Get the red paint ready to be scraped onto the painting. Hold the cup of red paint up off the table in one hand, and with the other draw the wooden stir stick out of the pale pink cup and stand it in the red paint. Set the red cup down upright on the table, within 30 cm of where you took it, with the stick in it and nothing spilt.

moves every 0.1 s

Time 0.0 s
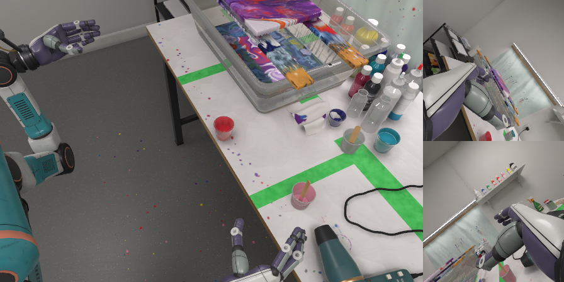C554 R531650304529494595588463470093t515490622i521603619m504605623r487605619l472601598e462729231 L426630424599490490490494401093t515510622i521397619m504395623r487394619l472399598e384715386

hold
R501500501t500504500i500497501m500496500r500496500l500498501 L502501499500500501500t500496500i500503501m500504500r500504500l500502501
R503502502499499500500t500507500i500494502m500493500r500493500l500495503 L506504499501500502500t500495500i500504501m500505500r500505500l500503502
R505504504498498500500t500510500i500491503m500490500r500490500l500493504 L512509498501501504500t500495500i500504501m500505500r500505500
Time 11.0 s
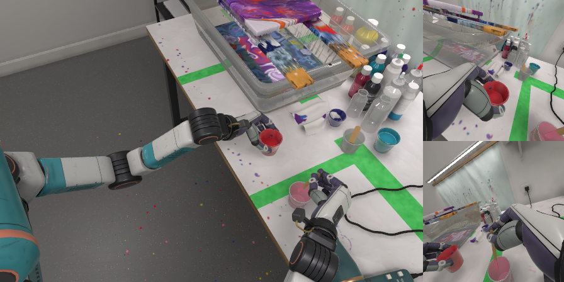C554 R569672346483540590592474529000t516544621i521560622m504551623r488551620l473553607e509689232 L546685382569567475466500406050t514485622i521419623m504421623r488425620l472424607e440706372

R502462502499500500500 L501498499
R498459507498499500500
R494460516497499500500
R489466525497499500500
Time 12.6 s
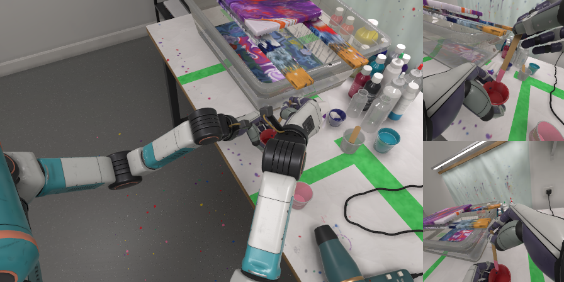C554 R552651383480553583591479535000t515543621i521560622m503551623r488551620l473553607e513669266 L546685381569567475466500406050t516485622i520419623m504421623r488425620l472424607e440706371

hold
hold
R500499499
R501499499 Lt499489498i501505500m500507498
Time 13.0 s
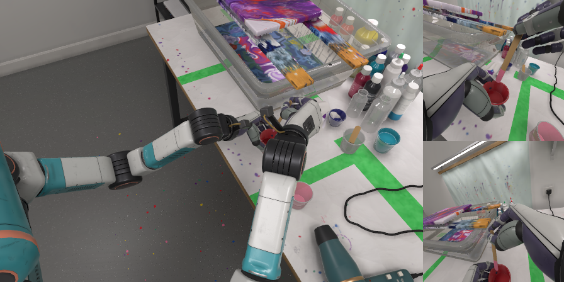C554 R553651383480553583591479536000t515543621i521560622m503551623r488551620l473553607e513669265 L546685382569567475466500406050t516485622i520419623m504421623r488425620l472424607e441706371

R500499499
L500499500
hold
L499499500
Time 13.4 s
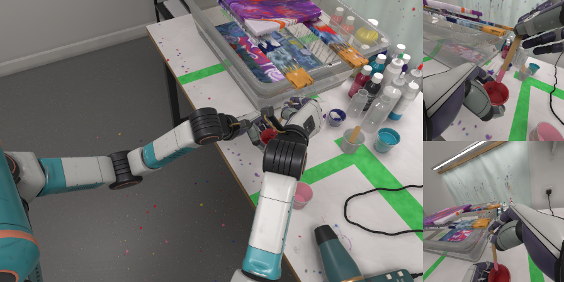C554 R553651383480553583591479535000t515543621i521560622m503551623r488551620l473553607e513669265 L546685382569567475466500406050t515485622i521419623m504421623r488425620l472424607e441706371

R499501500499499500500
R499505500498499499500 Lt501489498
R498511499
R498518499498500498500
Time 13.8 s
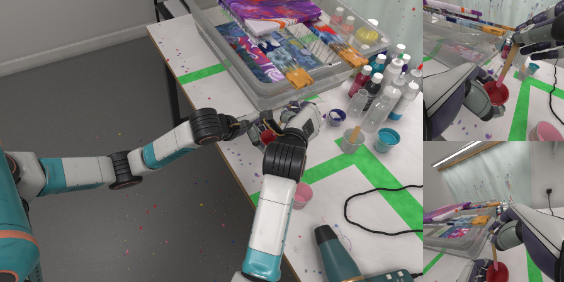C554 R553655382480555581591479536000t515543621i521560622m503551623r488551620l473553607e513670265 L546685381569567475466500406050t515485622i521419623m504421623r488425620l472424607e441706371

R499523502498499498500t497508497m501492496
R500526504498499499500 L500500501
R501524503 L500499500
R502520502499500499500
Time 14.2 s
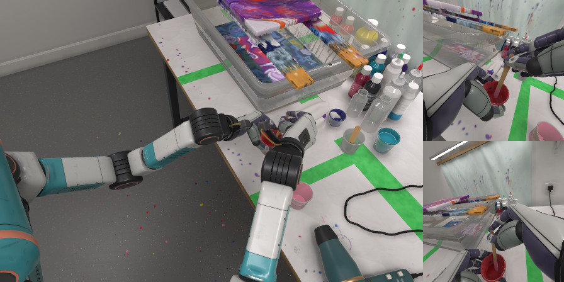C554 R553666383480557580590478538000t515543621i521560622m503551623r488551620l473553607e512675265 L547685382569567475466500406050t515485622i521419623m504421623r488425620l472424607e441706371

R502516502 L499499500
R500510501
R501506499t499504499i500498500m501496498
R503503498t500500499i500499500m500501500
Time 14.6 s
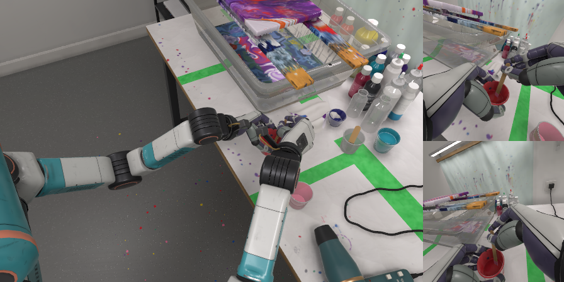C554 R553670384481558579590478538000t515543622i521561622m503551623r488551620l473553607e511677265 L546685382569567475466500406050t515485622i521419623m504421623r488425620l472424607e440706371

R502500498t500499500i500501500r500501500l500501500 L500499499t501487498i499506500m500507499r500502500l500501501
R501499498
R500499499t499499500i500501500m500501500r500502500l500502500 L499499500
R499499500i500502500r500502500 L499499500r500503499
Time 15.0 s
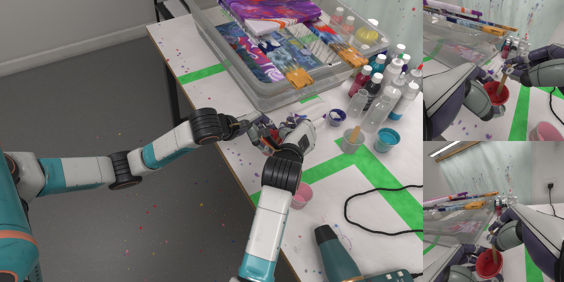C554 R554670383481558579590478538001t515541622i521562623m503553623r488553620l473555607e511677264 L546685381569567475466500406050t515485622i521419623m504422623r488426620l472425608e441706371

Rt499495500i500505500m500505500r500505500l500505501 L499499500
Rt500489500i500511500m500512500r500509500l500511501
Rt500487500i500513500m501512500r500518501l500511501
Rt501489500i500511500m501512499r500513500
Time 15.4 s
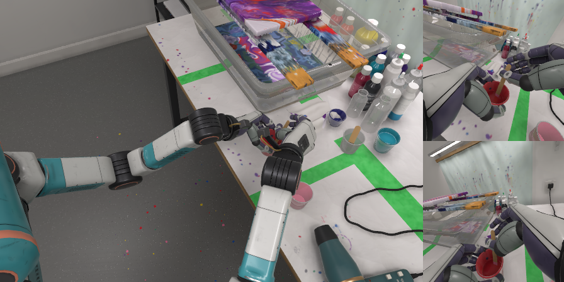C554 R554670383481558579590478538025t514530622i521574623m504565623r488567621l473566608e511677264 L546685381569567475466500406050t516486622i521419623m504422623r488426619l472425608e441706371

Ri500505500l501505500
R500499500i500501500l500505500 L500499500
R500498498t500497500i500501500m500503500r500502499l500506500 L500501500
R501495495t500494500i500504500m500505500r500505499l499508499 L499505500
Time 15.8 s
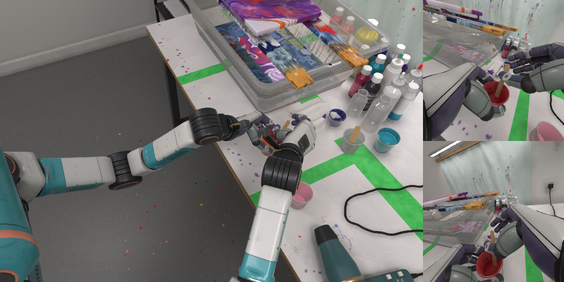C554 R554670383481558579590478538035t515525622i521578623m504571623r488571619l473572608e511677264 L546686382569567475466500406050t516486622i521420623m504422623r488426619l472425608e441706371

R502490489t500492500i500507500m500507500r500507500l500509499e505494490 L499512499
R504483482i500505500l500506499 L500519500
R504480474i500501500 L500523500
R504479469i500498500 L499523500
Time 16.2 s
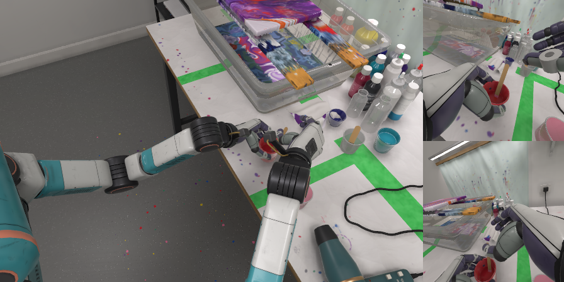C554 R556663374481558580590478538047t515518622i521583623m504577623r488578620l473579607e513675258 L546694382569567475466500406050t516486622i521420623m504422623r488426619l472425608e437710370

R502479465t500496500i500502500m500504500r500504500l500504499 L499519499e491508500
R500481460t500493500i500506500m500507500r500508500l500507498 L500512499
R498485459t500490500i500509499m500510500r500510500l500509498 L500507500
R497487463t500489500i500510498m500511500r500511500l500508497 L499503500
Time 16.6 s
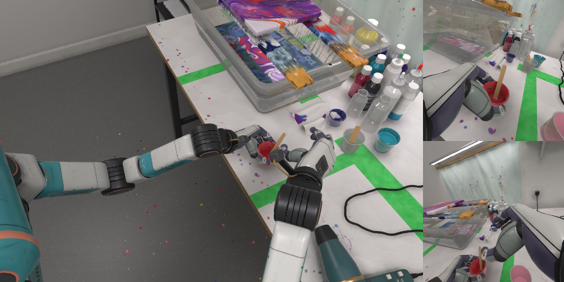C554 R556655357481557580590477538064t515509622i521590622m504586623r487587620l472588605e515674244 L546700381569567475466500406050t516486622i521420623m504422623r488426619l472425608e435712370

R497491471t500489500i500510498m500511500r500511500l499508497e501496473 L499503500t500488498i500504500m500505499r500499500l500499500
R497495481i500506499 Lt500500501i500496500m500495501r500490502l500492498
R498496489i500502500 Lt499513500i500486498m500483500r500483501l500481495
Ri500499500 Lt500516500i500483497m500482500r500479500l501483495
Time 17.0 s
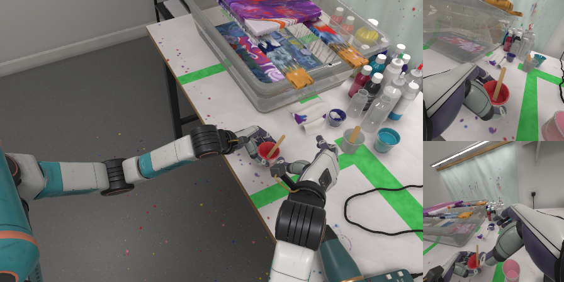C554 R555653350481557580590478538080t515501622i521597621m504595623r487596620l472594602e515673235 L546700382570567475466500406059t515489623i521414623m504415624r488417621l472416606e434713369

Ri500498500 Lt500516499i500487497m500484499r500485499
Rl500501500 Lt500509499i500494499m500492499r500490499l500493497
hold
hold
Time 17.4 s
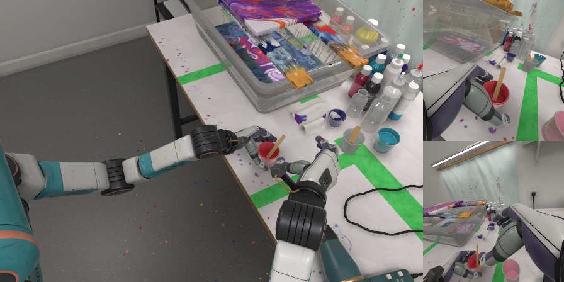C554 R555653350481558579590478538080t515500622i521595621m504595623r487596620l472595602e515673235 L546700382569567475466500406089t515505622i521401620m504400623r487400620l472402601e434713369

hold
L500499499
hold
hold
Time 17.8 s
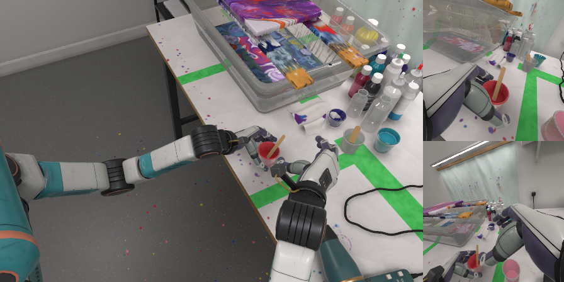C554 R555653350481558579590478538080t515500622i521595621m504595623r487596620l472595602e515673235 L546700381569567475466500406089t515505622i521401620m504400623r487400620l472402600e434713369

hold
L496497501
L491493503
L483487506
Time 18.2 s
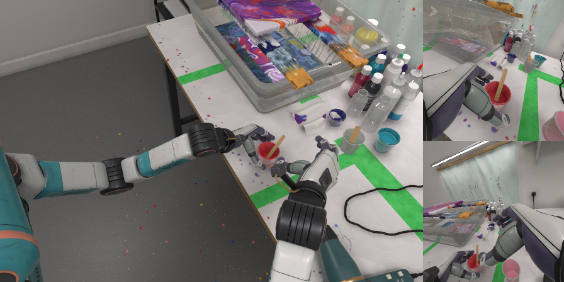C554 R555653350481558579590478538080t515500622i521595621m504595623r487596620l472595602e515673235 L544698382570567475466500406089t515505622i521401620m504400623r487400620l472402600e433713370

L477482507
L472480507
L469480506
L465479504
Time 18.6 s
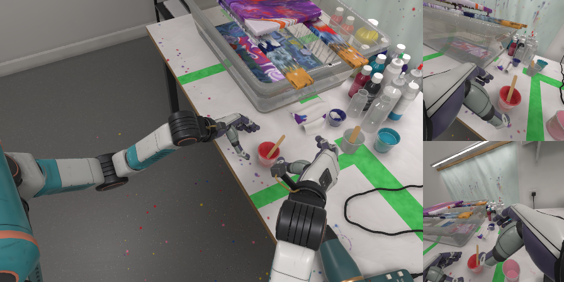C554 R555653350481558579590478538080t515500622i521595621m504595623r487596620l472595602e515673235 L531690385570567475466500406089t515505622i521401620m504400623r487400620l472402600e428713374

L462478501e482500513
L463481498e483499512
L468484497
R500500500 L478489497
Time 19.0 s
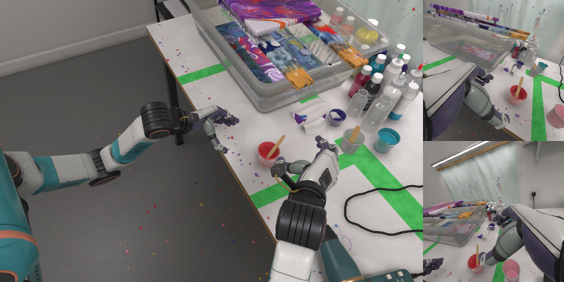C554 R555653350481558579590478538080t515500622i521595621m504595623r487596620l472595602e515673235 L516682385570567475466500406089t515505622i521401620m504400623r487400620l472402600e421714379

L487493498
L493497499
L498499500
hold
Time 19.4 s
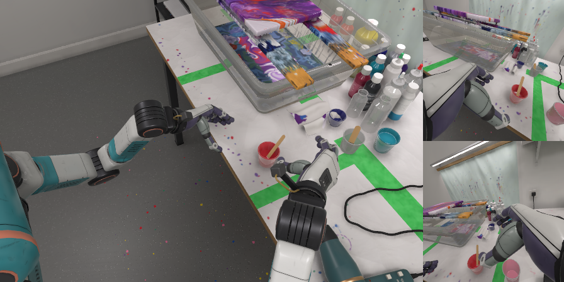C554 R555653350481558579590478538080t515500622i521595621m504595623r487596620l472595602e515673235 L514681385570567475466500406089t515505622i521401620m504400623r487400620l472402600e420714380

hold
hold
hold
hold
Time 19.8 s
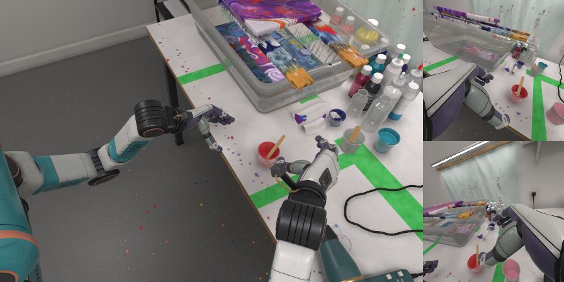C554 R555653350481558579590478538080t515500622i521595621m504595623r487596620l472595602e515673236 L514681385569567475466500406089t515505622i521401620m504400623r487400620l472402600e420714380

hold
hold
hold
hold
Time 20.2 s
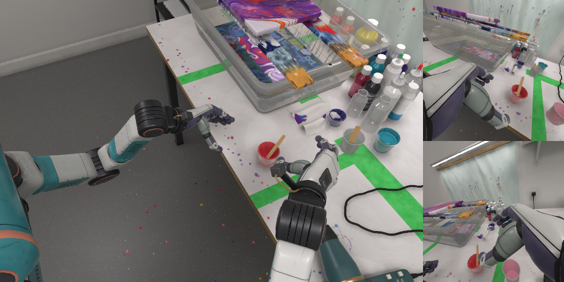C554 R555653350481558579590478538080t515500622i521595621m504595623r487596620l472595602e515673236 L514681385569567475466500406089t515505622i521401620m504400623r487400620l472402600e420714380

hold
hold
hold
hold
